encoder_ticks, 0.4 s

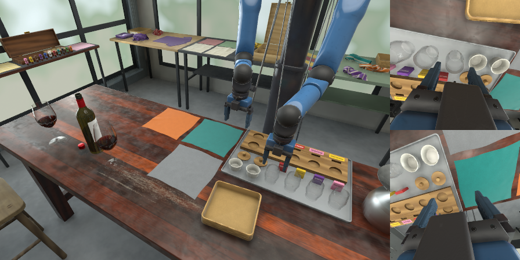R joints -25 10 96 0 -106 25, 459 -43 175, 0 0 -100, 0 -100 0, 94. L joints -4 19 72 0 -91 10, 550 179 107, 0 0 -100, 10 -99 0, 67. Torso joints 831. Base. Camera 1229 299 724, -65 -49 -59, -60 80 -1
1769,2165,3140,2048,839,2327,94,1998,2264,2864,2050,1018,2166,67,831,0,0,2048

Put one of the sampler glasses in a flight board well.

1769,2166,3140,2048,839,2327,94,1998,2271,2808,2050,1066,2165,67,831,0,0,2048
